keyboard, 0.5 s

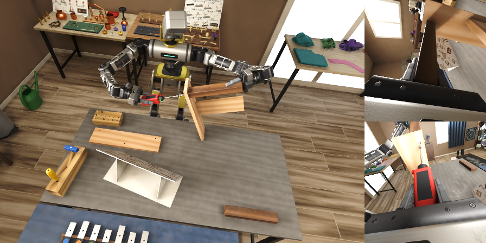R -107 843 825, 98 16 -11, -11 -1 -99, 42. L 293 693 791, -91 32 -27, 34 94 -4, 36. Base. Camera 1921, 6 78 62, 100 -8 0

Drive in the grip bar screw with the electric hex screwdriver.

R> d11 r4 s1 x10 L> x36
